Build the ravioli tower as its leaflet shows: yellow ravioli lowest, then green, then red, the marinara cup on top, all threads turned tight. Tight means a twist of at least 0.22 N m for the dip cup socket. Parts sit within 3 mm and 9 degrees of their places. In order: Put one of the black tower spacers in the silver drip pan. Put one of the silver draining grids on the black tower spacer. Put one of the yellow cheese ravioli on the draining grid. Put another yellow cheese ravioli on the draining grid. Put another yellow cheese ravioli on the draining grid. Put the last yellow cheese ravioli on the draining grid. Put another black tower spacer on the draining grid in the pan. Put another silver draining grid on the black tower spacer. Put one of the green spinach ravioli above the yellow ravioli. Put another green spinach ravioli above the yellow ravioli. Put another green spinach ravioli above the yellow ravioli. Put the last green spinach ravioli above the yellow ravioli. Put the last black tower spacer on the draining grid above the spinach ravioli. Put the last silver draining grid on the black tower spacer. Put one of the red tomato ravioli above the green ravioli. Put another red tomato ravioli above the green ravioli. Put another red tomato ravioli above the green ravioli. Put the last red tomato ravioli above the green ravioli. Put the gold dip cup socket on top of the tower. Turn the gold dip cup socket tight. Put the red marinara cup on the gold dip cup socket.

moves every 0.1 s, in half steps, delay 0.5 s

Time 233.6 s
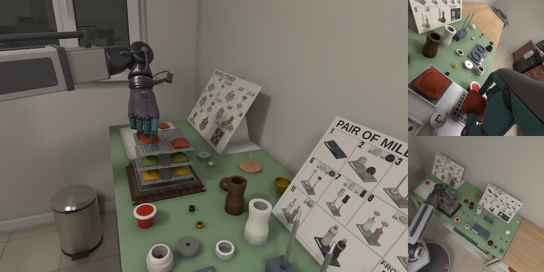C523 R466571408496600503532504405017t517522606i517576605m507532570r492528564l483531557e436521416

R502514499
R501520498502498501500
R501524498
R501522498500498500500
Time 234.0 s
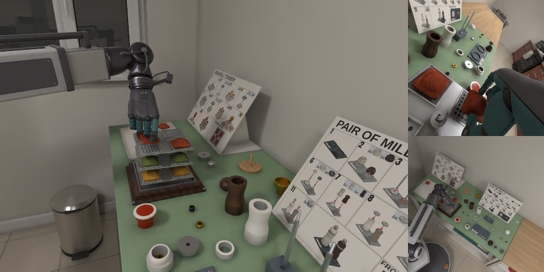C523 R466571408496600502532504405017t516522606i517576605m507532570r492528564l483531556e436522416

R502516499t501507498i501492497
Rt500502499i500497499r500500499
Rt500499500i500501500r500501500
R501500498r499500500
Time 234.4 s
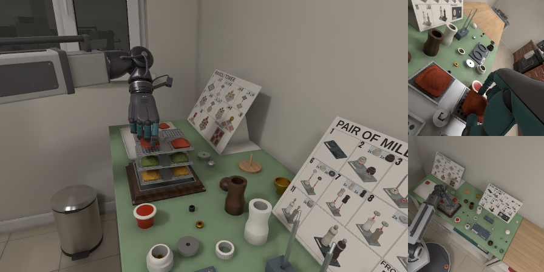C523 R466575408496600503533504406017t516521606i517576605m507532570r492528564l483531556e436524416

Rt500499501i500502500r499500500
Rt500498501i500502500r500500499
Rt499497501i499503501r500500499
Rm500500503r500500502l500500502
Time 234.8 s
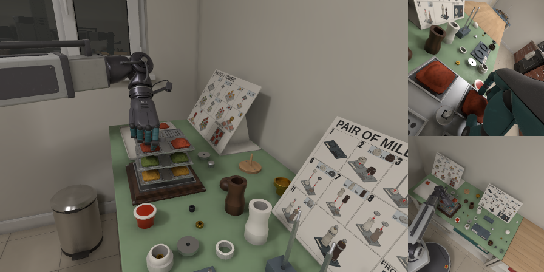C523 R466578408496600503534504406018t516521606i517576605m507532570r493528564l483531556e436527415

Rt500498500i500501500m500502508r500499505l500500505
R502500499m500501511r499501509l499501510
Rm500502511l499501507
Ri499500500m500502508l500501504
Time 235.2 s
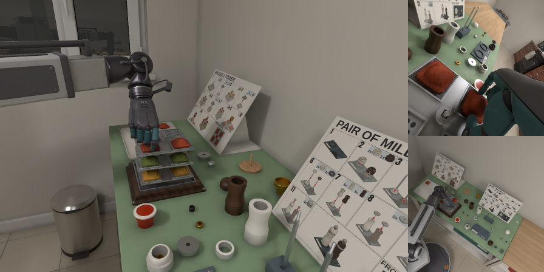C523 R466578408496600503534504406021t516519607i517578605m507532570r493528564l483531556e436527415

Rm499503506r500501503l500501502
Rr500501503l500501502
Rl500501502
R502498499m500500501r500501503l500501505
R502486499
